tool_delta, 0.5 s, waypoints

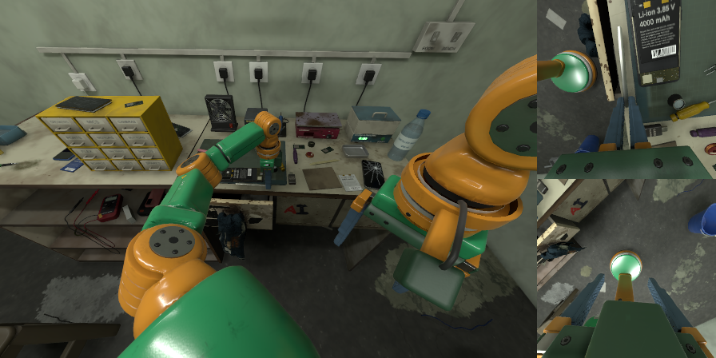R 147 273 91, 0 100 0, 70 0 -71, 80. L 0 466 406, 1 100 0, 9 0 100, 7. Camera 492, 0 73 68, 100 0 0

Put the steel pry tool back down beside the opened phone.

R500500500500500500500 L500501507500500500493
